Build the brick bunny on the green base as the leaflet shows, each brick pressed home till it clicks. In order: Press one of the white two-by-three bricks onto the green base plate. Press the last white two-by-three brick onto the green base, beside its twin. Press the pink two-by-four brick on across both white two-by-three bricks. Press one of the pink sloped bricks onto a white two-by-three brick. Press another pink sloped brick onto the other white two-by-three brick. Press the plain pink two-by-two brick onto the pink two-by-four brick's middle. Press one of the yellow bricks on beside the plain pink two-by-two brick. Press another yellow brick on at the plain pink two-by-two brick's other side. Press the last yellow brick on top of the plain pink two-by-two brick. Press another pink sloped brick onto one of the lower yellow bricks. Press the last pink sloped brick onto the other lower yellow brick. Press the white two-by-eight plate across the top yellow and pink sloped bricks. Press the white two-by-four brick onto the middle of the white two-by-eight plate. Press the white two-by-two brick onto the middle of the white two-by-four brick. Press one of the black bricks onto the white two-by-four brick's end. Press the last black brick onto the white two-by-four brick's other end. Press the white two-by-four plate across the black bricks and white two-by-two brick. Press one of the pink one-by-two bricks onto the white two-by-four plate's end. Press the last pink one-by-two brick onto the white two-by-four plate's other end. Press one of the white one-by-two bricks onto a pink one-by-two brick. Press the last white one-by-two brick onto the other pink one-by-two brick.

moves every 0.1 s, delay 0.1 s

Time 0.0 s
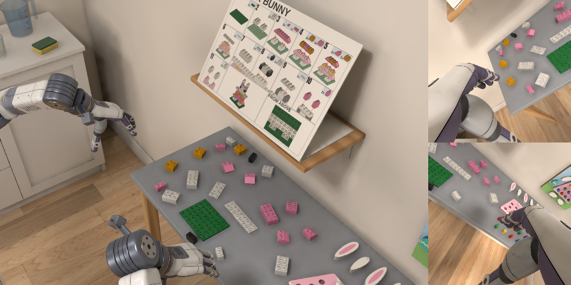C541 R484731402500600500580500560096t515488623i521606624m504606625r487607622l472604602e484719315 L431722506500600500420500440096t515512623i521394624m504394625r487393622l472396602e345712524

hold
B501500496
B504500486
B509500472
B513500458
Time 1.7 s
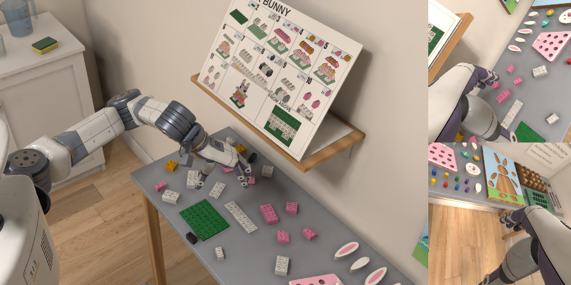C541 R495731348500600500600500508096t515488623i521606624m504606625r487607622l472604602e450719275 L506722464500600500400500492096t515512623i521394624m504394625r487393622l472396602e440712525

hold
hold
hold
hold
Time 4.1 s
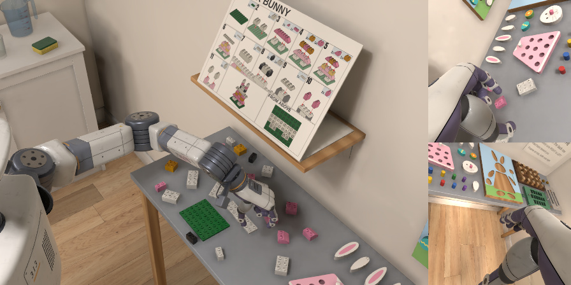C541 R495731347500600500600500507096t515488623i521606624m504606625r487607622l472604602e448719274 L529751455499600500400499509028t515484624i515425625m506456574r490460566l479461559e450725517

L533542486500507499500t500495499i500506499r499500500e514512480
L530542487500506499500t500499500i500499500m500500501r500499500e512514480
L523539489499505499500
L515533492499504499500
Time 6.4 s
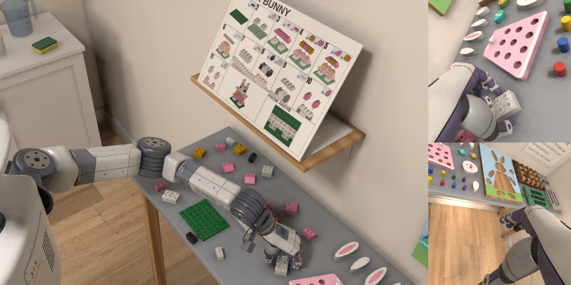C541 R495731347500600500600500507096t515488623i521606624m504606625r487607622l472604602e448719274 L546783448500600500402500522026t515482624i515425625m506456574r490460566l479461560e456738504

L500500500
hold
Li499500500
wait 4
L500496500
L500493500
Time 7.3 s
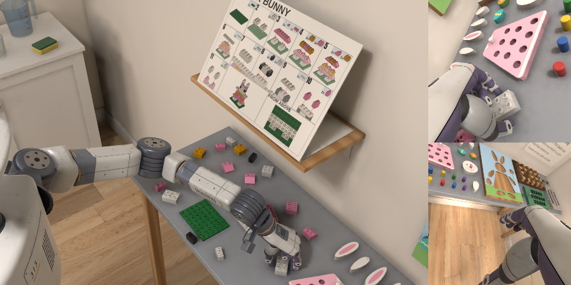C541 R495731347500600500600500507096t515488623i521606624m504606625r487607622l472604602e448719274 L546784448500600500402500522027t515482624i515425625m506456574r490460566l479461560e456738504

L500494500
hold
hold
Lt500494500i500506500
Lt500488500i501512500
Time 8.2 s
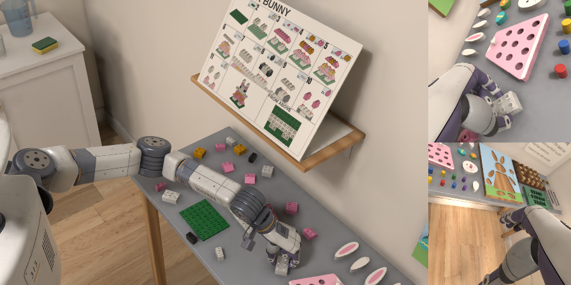C541 R495731347500600500600500507096t515488623i521606624m504606625r487607622l472604602e448719274 L546782448500600500402500522015t515474625i515432626m506456574r490460566l479461560e456737504

Lt502479493i503522492r500500497l500500497
Lt502477492i503521492m500500497l501500497
Lt502475492i503522492m500500497r500500497l501499497
Lm500500497r500500497
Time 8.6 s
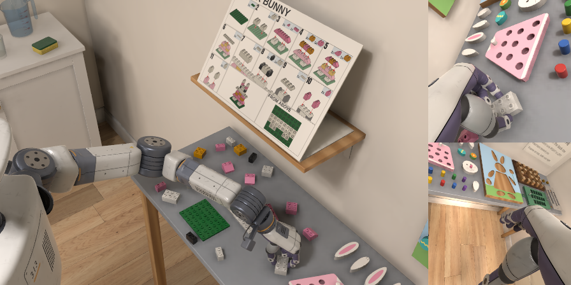C541 R495731347500600500600500507096t515488623i521606624m504606625r487607622l472604602e448719274 L546782448500600500402500522015t515475624i515434625m506456571r490460563l479461557e456737504

Lm500500497l500500498
Lm500500497r500500497l500500498
L500499500
L497492503500502500500t502477493m500500497r500500497l500499498
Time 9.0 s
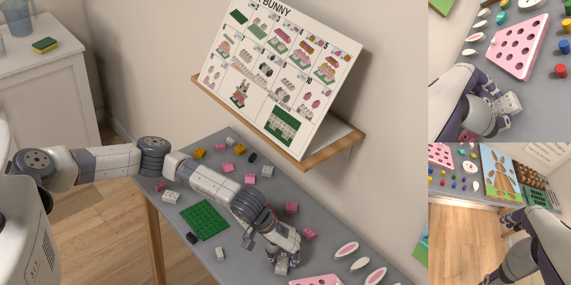C541 R495731347500600500600500507096t515488623i521606624m504606625r487607622l472604602e448719274 L546782448500600500402500522014t515474624i515434625m506456567r491460560l479461554e456737504

L492484508500505500500
L480479518500510500500m500500497r499499498l500499498
L468478528500514500500
L459482533500517500500
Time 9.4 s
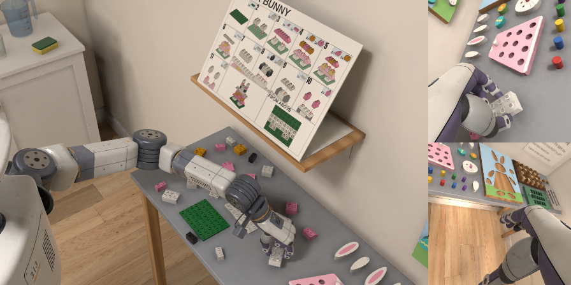C541 R495731347500600500600500507096t515488623i521606624m504606625r487607622l472604602e448719274 L540775453500600501405500531014t515474624i515434625m506456564r490460557l479460552e453735509

L455488532499519501500t502476492m500499499r500498499l500499499
L452495530499520501500
L451500528500521501500
L450504529500521501500
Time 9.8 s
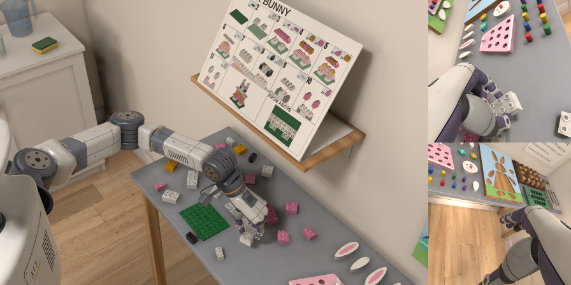C541 R495731347500600500600500507096t515488623i521606624m504606625r487607622l472604602e448719274 L521771466501600500417500556015t515474624i515434625m506455563r490458556l478458551e437730525

L451506529499520501500
L453507529499518501500
L458508527499516501500
L472510520500511500500
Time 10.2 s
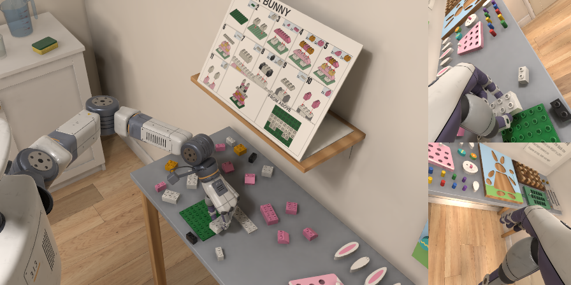C541 R495731348500600500600500507096t515488623i521606624m504606625r487607622l472604602e448719274 L501773477500600500435500576015t515474624i515433625m506455563r490458556l478458551e418725535

L486511511500506500500
L495509504
L499504501500501501500
hold
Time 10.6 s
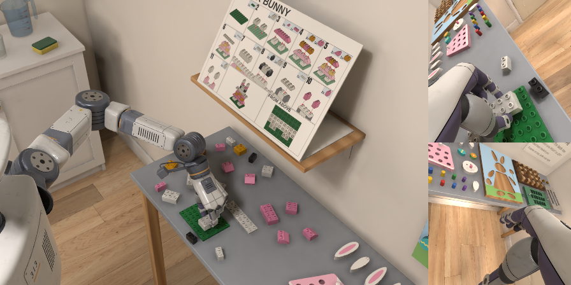C541 R495731347500600500600500507096t515488623i521606624m504606625r487607622l472604602e448719274 L495777482500600500441500581015t515474624i515433625m506455563r490458556l478458551e410722538

hold
L499503500
L498506501499501501500
L499507501
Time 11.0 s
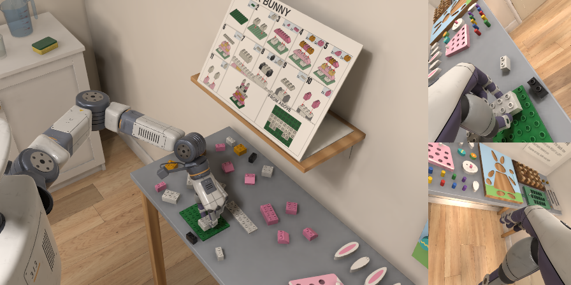C541 R495731347500600500600500507096t515488623i521606624m504606625r487607622l472604602e448719274 L495777481500600500442500581015t515474624i515433625m506455563r490458556l478458551e410723538

L501506500500500500500
L502504499
L502501500
L500500501
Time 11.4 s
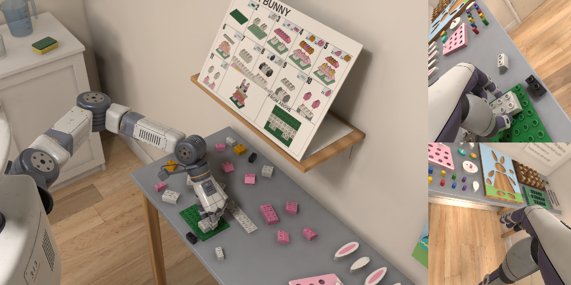C541 R495731347500600500600500507096t515488623i521606624m504606625r487607622l472604602e448719274 L495779481499600500442500582015t515474624i515433625m506455563r490458556l478458551e411723538

L498500502
L498500500
L499500498
L501501498
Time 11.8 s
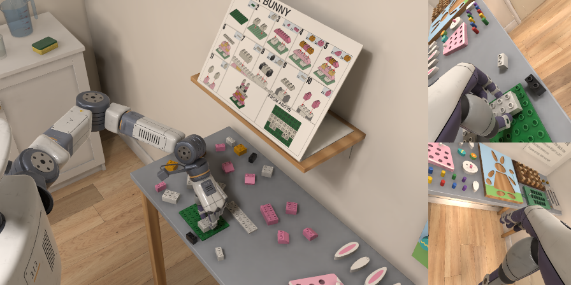C541 R495731347500600500600500507096t515488623i521606624m504606625r487607622l472604602e448719274 L495779482499600500442500581015t515474624i515433625m506455563r490458556l478458551e410723538

L502502500
L501508501e501499500
L500513501
L499513501
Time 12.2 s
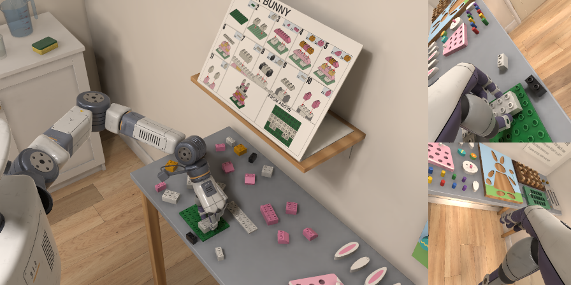C541 R495731347500600500600500507096t515488623i521606624m504606625r487607622l472604602e448719274 L495780481500600500442500581015t515474624i515434625m506455563r490458556l478458551e411723538

hold
L500510501
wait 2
L500505501t501488497i502512497
L500501500t500499500i500500501
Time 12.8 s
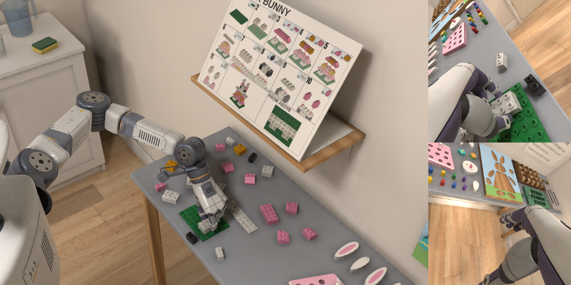C541 R494731347500600500600500507096t515488623i521606624m504606625r487607622l472604602e448719274 L495781481500600500442500581015t515474624i515434625m506455563r490458556l478458551e411723538

L500500500t500502500i500498500
L500498500t500504500i500496500
L500492501t500510500i500489499m500501503r500501502l500501501
L498486503500498500500t500523500i500477500m500501507r500503503l501503503
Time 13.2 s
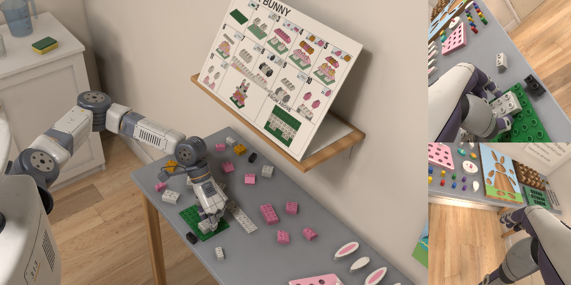C541 R495731347500600500600500507096t515488623i521606624m504606625r487607622l472604602e448719274 L495780481499600500442500582019t515477624i515431625m506455563r490458556l478458551e411723538

L490485511500494500500t500520500i500479500m500502507r500501506l500502505
L482487521500489500500t500513500m500500507r500501504
L473490531500483500500t500504500m500500505r500501503l500500502
L468492536500480500500r500500502l501500502
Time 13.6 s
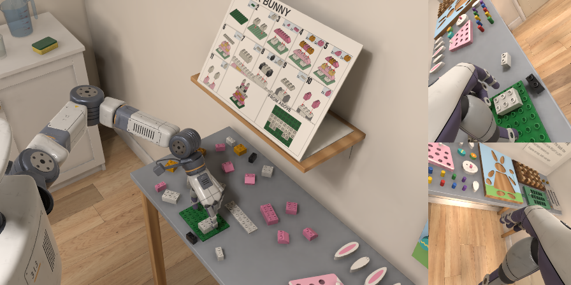C541 R495731347500600500600500507096t515488623i521606624m504606625r487607622l472604602e448719274 L491775486499600500435500576050t515498624i515408625m506457570r490460561l478461555e404718540

L464496537500478500500r500500502
L463499535500477500500m500500501r500500502
L464501533500478500500r500500502l500500502
L468503530500481500500e465466490
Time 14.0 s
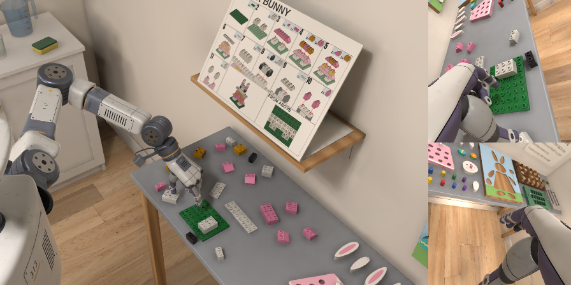C541 R495731347500600500600500507096t515488623i521606624m504606625r487607622l472604602e448719274 L477773500500600500415500553052t515499624i515408625m506457574r490460564l479461557e384700540

L478506522500487500500r500499501l500500502e477480493
L488508512500493500500r500499501
L496506505
L499503501501499501500
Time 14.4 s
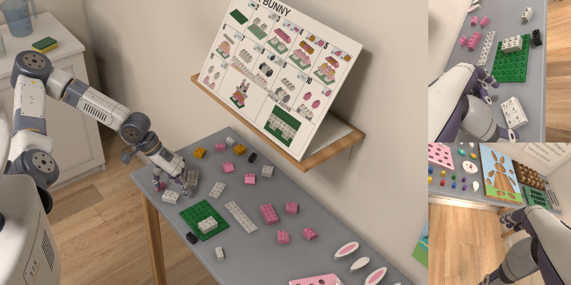C541 R495730347500600500600500507096t515488623i521606624m504606625r487607622l472604602e448719274 L467774509500600499406501534052t515499624i515407625m506457574r490460565l479461559e374690537

L500501500
L500500499500500500500
L500500500
hold
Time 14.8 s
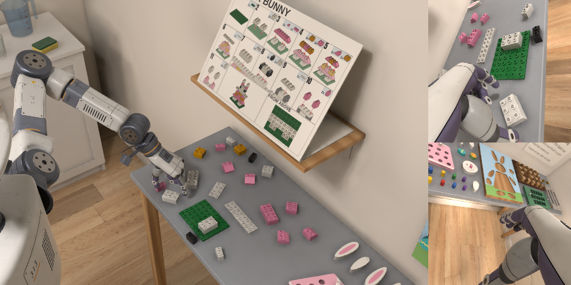C541 R495731347500600500600500507096t515488623i521606624m504606625r487607622l472604602e448719274 L466775510500600500406500534052t515499624i515407625m506457574r490459566l479461559e374690537

hold
L500510501t500488500i500512500
L500518501
L500517501t500489500i500512500
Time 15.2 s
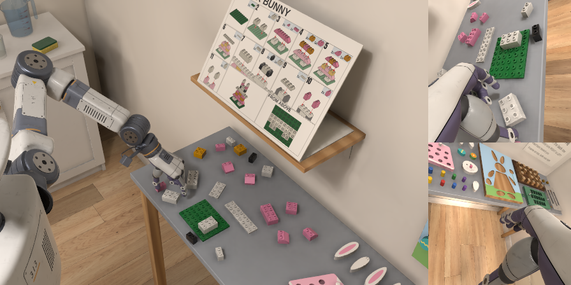C541 R495731347500600500600500507096t515488623i521606624m504606625r487607622l472604602e448719274 L466778510500600500406500534043t515493625i515414625m506457574r490459566l479461559e374690538

L501510501t500490500i500512500
Lt500490500i500512500
Lt500491500i500507500
L500501500t501498499i501505499
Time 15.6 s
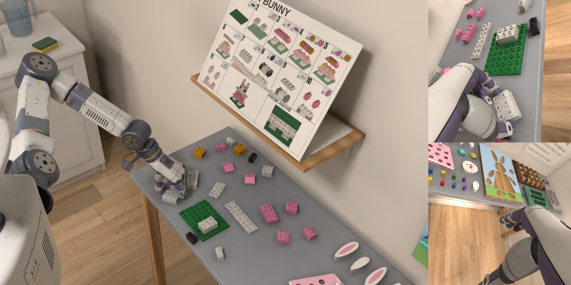C541 R495731347500600500600500507096t515488623i521606624m504606625r487607622l472604602e448719274 L467781510500600500406500534028t514484625i514425626m506457574r490459566l479461559e376692538

Lt501490498i502513497m500500497r500500498l500500498
Lt502481496i503522495r500500497l501500497
L500500500t502478496i503522495m500500497
L501494499500497500500t502476495i503523494m500500497r500500497l501499497
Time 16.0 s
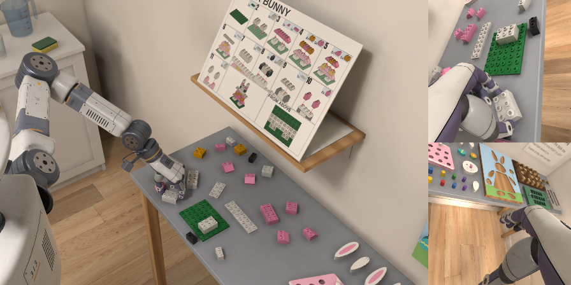C541 R495731347500600500600500507096t515488623i521606624m504606625r487607622l472604602e448719274 L467782510500600500406500534027t515484624i515427625m506457572r490459564l479461557e376692538

L503488498500492500500m500500497r500500497
L508486494500485500500m500500497l500500498e497505500
L514487490500479500500m500500497r500500497l500500498
L518488487500475500500
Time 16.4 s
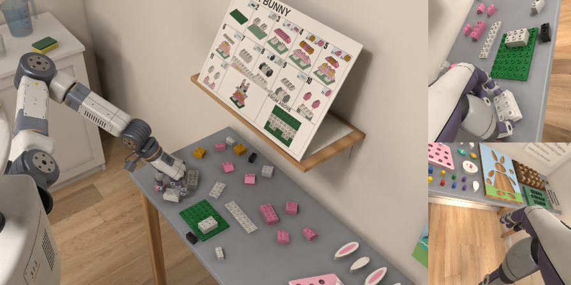C541 R495731347500600500600500507096t515488623i521606624m504606625r487607622l472604602e448719274 L469777508500600500402500519027t515484624i515427625m506456568r491460561l479460555e375692538

L519490484500471500500m500500497r500499497l500499498
L521493481500469500500
L522495480500468500500
L524499480500469500500m500499498r499499498l500499499
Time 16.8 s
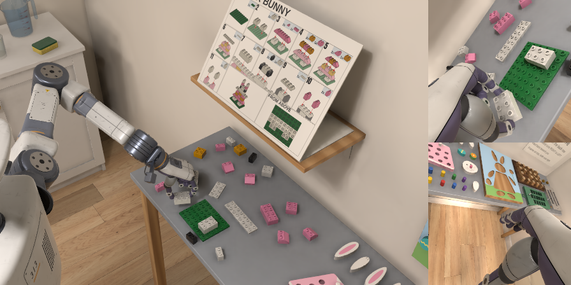C541 R495731347500600500600500507096t515488623i521606624m504606625r487607622l472604602e448719274 L477774502500600500402500478027t515484624i515427625m506456565r491459558l479459552e383701540

L524503481501471500500
L519507486501477500500
L510510493500486500500
L503509498500493500500
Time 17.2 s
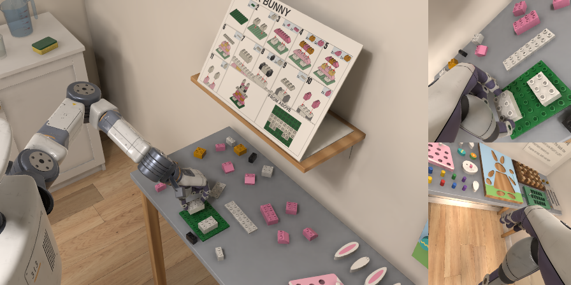C541 R495731347500600500600500507096t515488623i521606624m504606625r487607622l472604602e448719274 L486775495500600500417500445027t515484624i515427625m506455563r490458556l478458551e404717540

L499505499
hold
hold
L500501500
L500503500499499501500
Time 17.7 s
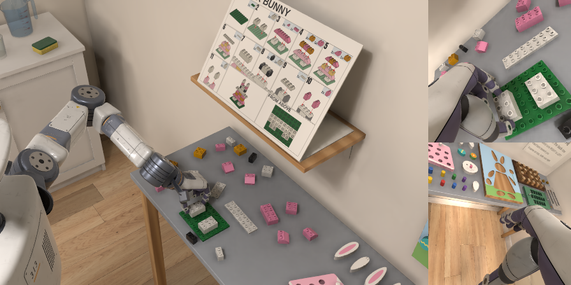C541 R495731347500600500600500507096t515488623i521606624m504606625r487607622l472604602e448719274 L486777495500600500419500442027t515484624i515427625m506455563r490458556l478458551e406719539

L500505501
L500506501
L500505501
L500503502
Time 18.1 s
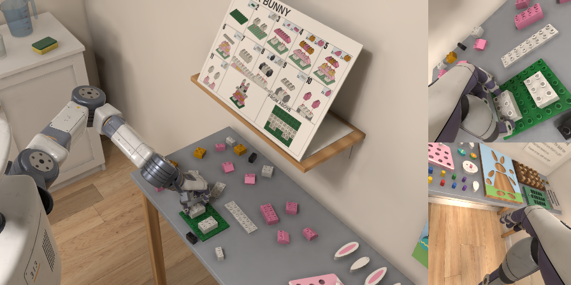C541 R495731347500600500600500507096t515488623i521606624m504606625r487607622l472604602e448719274 L486779495499600499419499441027t515484624i515427625m506455563r490458556l478458551e407720539

L500501502
L499501501
L498501498
L500501498
